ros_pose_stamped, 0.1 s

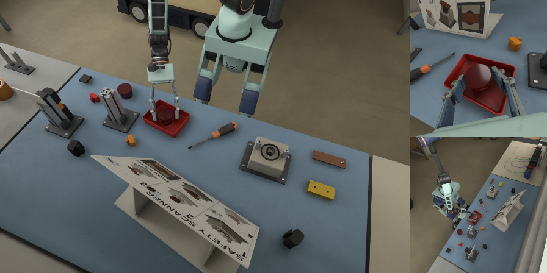R 452 -119 835, 67 36 -65, 46 -89 -1, 69. Base. Camera 922 234 1573, -49 -20 -84, -37 93 0
pose: {position: {x: 0.4524, y: -0.1193, z: 0.8350}, orientation: {x: -0.881, y: -0.216, z: -0.408, w: 0.103}}
gripper: {position: 0.0693}
base: {forward: 0.0000, left: 0.0000, turn_left: 0.000}

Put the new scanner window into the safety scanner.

pose: {position: {x: 0.4522, y: -0.1202, z: 0.8520}, orientation: {x: -0.881, y: -0.216, z: -0.408, w: 0.103}}
